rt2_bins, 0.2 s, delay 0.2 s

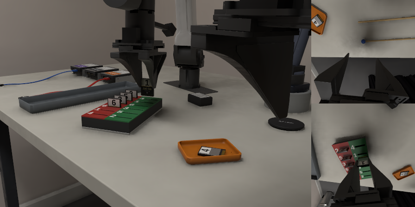R 314 -126 72, 4 4 -100, -60 80 0, 29. L 397 297 125, -1 -2 -100, 3 100 -2, 75. Camera 637 419 202, -51 -81 -27, -85 53 0

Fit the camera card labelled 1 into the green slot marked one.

0 128 128 128 128 128 128 173 128 128 128 128 128 128 0
